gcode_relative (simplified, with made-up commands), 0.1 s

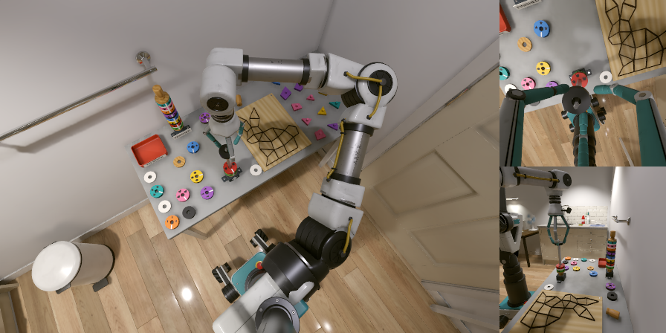R 466 -208 1011, 0 0 -100, -82 -57 0, 51, tips 0 -33 200, 24 14 199, -29 18 200. Camera 161 -44 1722, 27 -23 -93, -64 -77 0

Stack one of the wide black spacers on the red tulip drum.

G91 G1 X0.0 Y0.3 Z-17.9 A2.3 B0.2 C0.0 S49.0
